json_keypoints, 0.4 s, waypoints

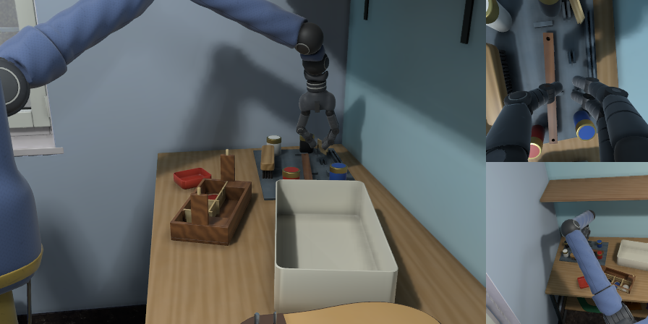R -86 -1137 105, 5 -16 -99, -70 -71 8, 15, tips 0 -19 176, 15 18 178, -15 18 178. Base. Camera -1210 -4 616, 76 -56 -34, -60 -80 -1
{"arm": {"points": [-91.7, -1118.5, 223.3, -73.4, -1125.1, 103.5, -98.2, -1149.9, 106.3], "thumb": [0.0, -19.4, 176.1], "index": [15.2, 18.3, 177.9], "middle": [-15.2, 18.3, 177.8]}, "base": [0.0, 0.0, 0.000]}

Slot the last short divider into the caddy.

{"arm": {"points": [-8.3, -1250.5, 197.1, 18.5, -1250.9, 78.8, 7.6, -1284.4, 81.7], "thumb": [0.0, -19.5, 176.1], "index": [15.2, 18.4, 177.8], "middle": [-15.2, 18.4, 177.8]}}
